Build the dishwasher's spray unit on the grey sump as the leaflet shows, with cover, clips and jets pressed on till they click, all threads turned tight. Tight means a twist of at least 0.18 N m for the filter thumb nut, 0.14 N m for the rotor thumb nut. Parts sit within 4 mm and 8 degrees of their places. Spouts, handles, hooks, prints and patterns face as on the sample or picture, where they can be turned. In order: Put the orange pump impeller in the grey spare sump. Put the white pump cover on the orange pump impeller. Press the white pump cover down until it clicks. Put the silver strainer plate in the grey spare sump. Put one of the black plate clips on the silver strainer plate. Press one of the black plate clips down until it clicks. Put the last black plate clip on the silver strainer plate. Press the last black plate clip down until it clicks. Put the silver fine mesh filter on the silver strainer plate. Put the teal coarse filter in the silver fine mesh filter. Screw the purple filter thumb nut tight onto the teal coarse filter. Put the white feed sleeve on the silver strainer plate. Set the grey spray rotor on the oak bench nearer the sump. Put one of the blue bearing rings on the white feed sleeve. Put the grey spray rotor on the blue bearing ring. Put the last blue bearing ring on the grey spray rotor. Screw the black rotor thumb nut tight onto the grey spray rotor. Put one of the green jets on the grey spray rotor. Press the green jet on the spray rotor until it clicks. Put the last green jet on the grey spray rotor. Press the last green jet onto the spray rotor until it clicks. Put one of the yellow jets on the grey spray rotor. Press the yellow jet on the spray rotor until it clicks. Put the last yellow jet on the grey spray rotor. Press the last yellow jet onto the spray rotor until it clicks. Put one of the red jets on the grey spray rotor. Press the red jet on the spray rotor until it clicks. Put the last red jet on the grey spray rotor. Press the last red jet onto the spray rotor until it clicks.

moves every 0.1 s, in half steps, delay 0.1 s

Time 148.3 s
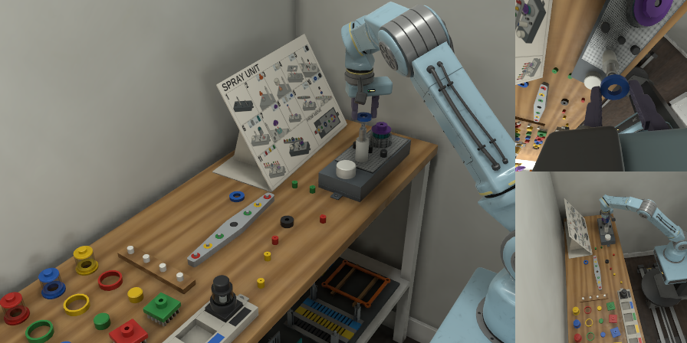C532 R554664561499600500599501512036e563586483

R500504500
R500502500
hold
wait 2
R500516498
R498530498
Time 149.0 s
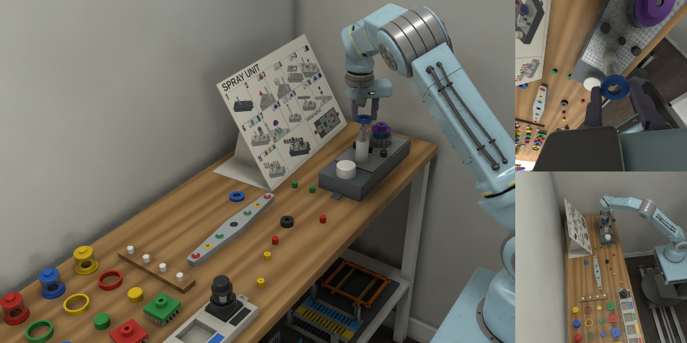C532 R554665561499600500599501512036e563586484

R498530500
R500524500
R500530500
R500538500
R500534500
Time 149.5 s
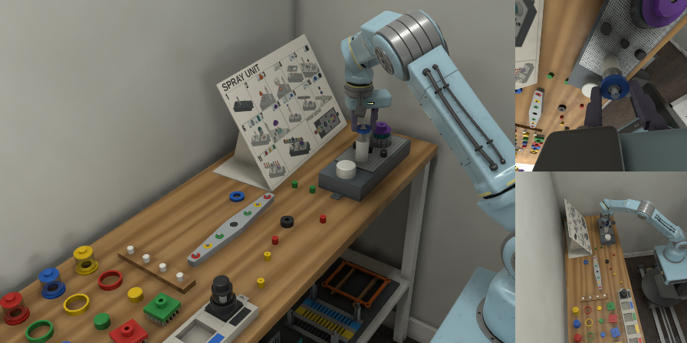C532 R554673561499600500599501512036e561589486

R500524500
R500512500
R500504500
hold
hold
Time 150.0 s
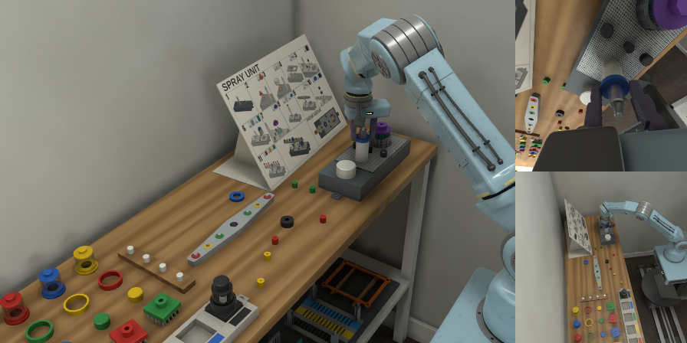C532 R554678561499600500599501512036e560591486

R500502500500500500510
R500502500500500500507
hold
hold
R500492500
R496482501
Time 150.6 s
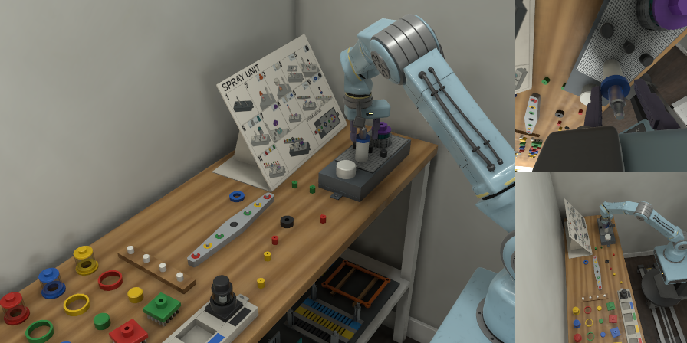C532 R554677561499600500599501512044e561591486

R494464499
R496444497e501482482
R484438489500504500500
R454448474500512500500
R432476459500518500511
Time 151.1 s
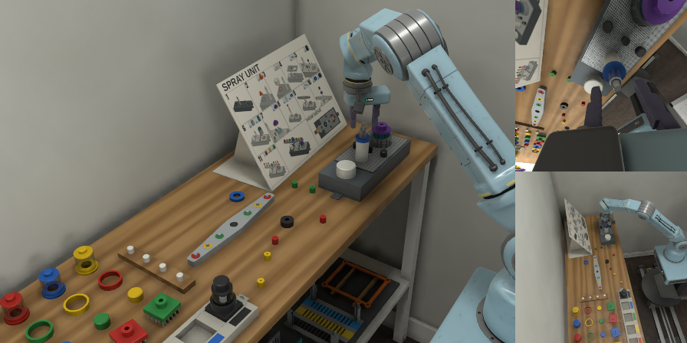C532 R550665559499600500600501509044e559586481

R423508452500520500500
R418530449500522500500
R416536448500522500500
R416536448500522500500
R417534451500522500500
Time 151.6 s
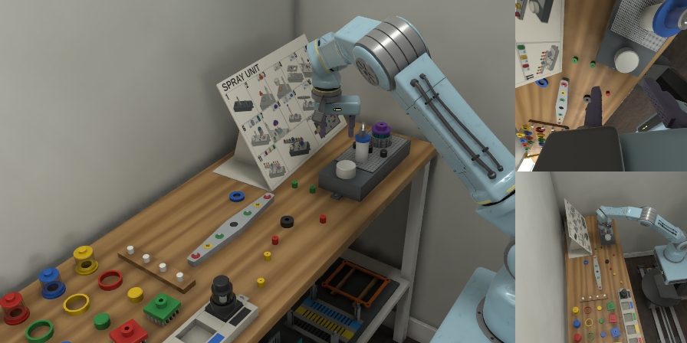C532 R529669546500600500599500489055e547589470

R414534448500522500500
R416536448500522502500e448534460
R418536449500522502500e450536461
R416534448500522500500
R416532448500522500500
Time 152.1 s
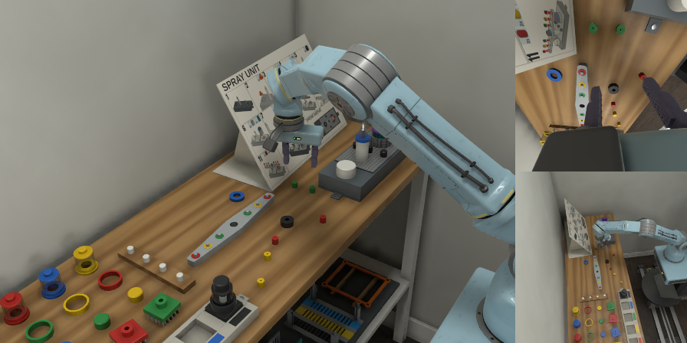C532 R506679531500600500595500469055e534598459

R417534451500522500500
R416536448500522502500
R418534449500522502500
R419532451500522500500
R423532454500520500500
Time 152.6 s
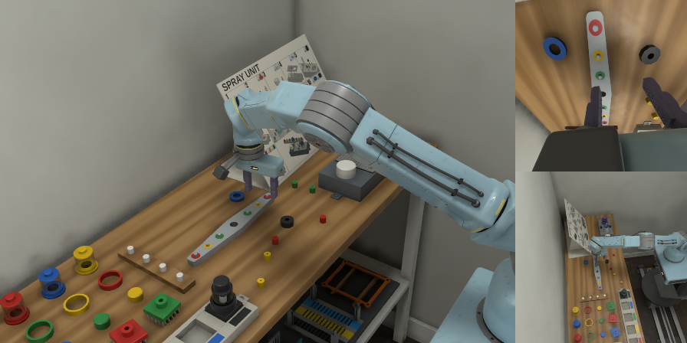C532 R483688517500600500586500449055e523610451

R441530465500516502500
R467526480500508502500
R485520491
R496510497500500500500
R500504500
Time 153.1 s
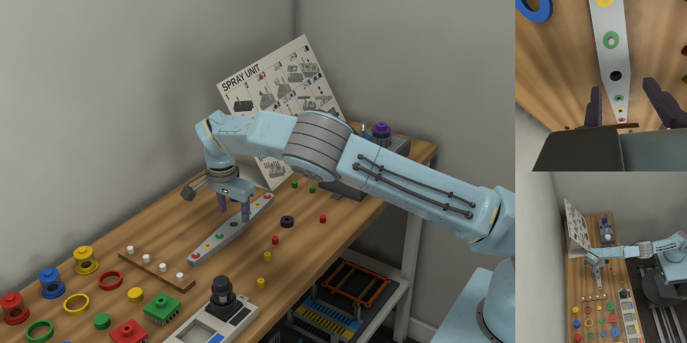C532 R472695511500600500581500441055e520617449

hold
hold
hold
R500512502
R501524504
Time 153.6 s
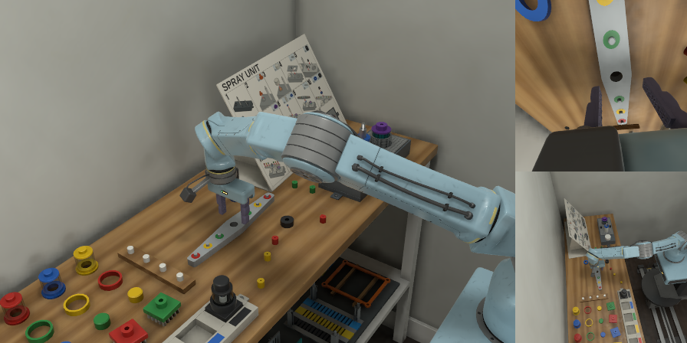C532 R473696511500600500581500441055e519617449

R500530502
R500528500
R500526500500502500500
R502522502e492518499
R500512500
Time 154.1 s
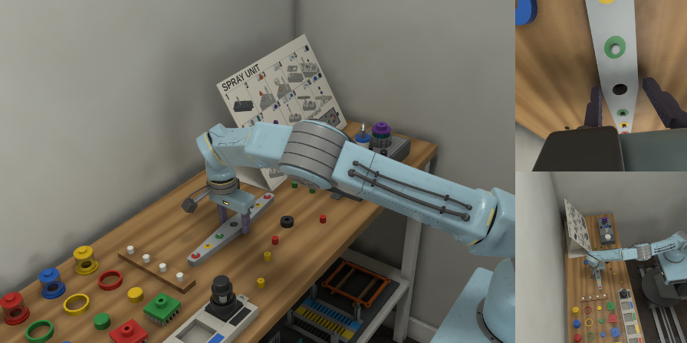C532 R473704511500600500580500440055e518622449

hold
R500500500
R500500500500500500460
R500500500500500500460
R500500500500500500460
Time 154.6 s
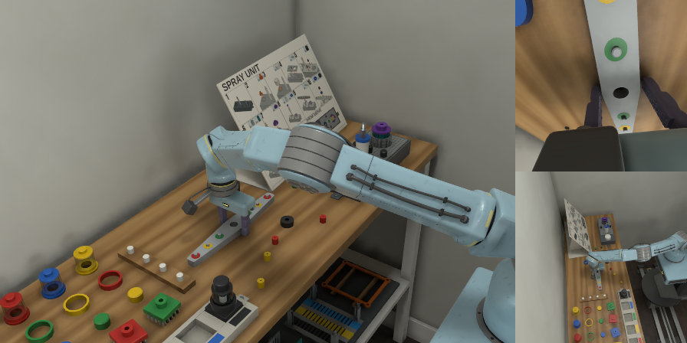C532 R473704511500600500580500440045e517622449

R500500500500500500460
R500500500500500500490
R500500500500500500490
R500500500500500500490
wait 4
R502476502
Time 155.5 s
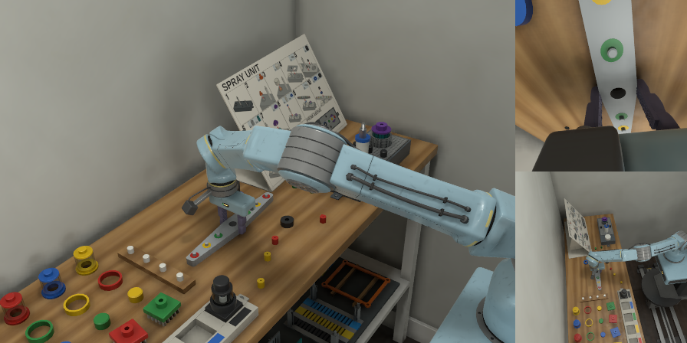C532 R473704511500600500580500440043e517622449

R507448505
R527428517
R549422531
R568432543
R578444551
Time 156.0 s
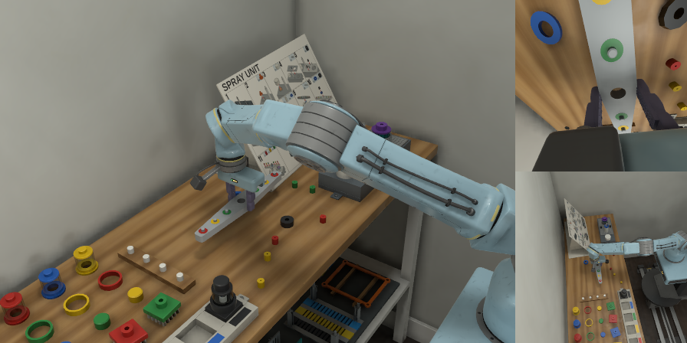C532 R482687517500600500580501440043e524609451

R582452553
R582452553
R582452551500502500500
R582452553e536466529
R582452553e534472528
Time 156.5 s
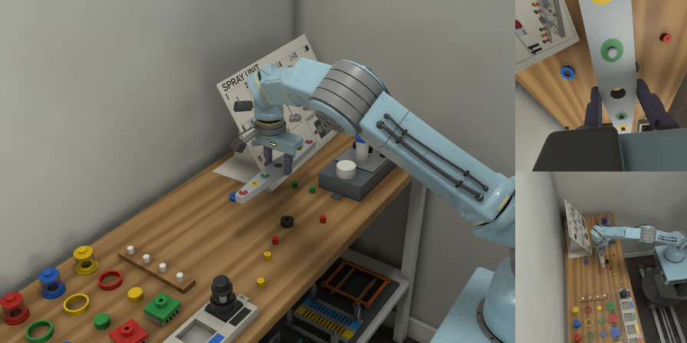C532 R504674532499600500580501440043e534597459

R582456553
R584458554
R584460554
R587466556
R589472559
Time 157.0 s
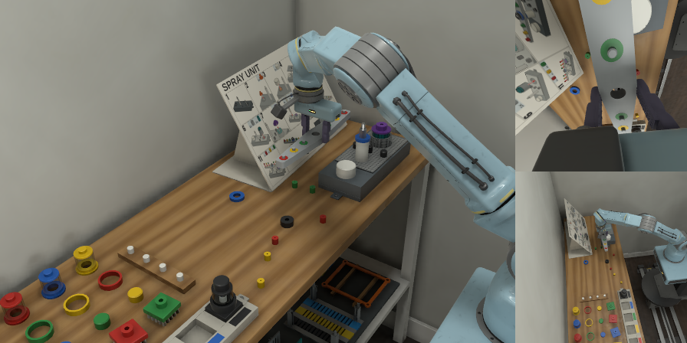C532 R527663547499600500580501440043e545591469

R587484558500502500500
R587492556
R584502556
R576508550
R553514534
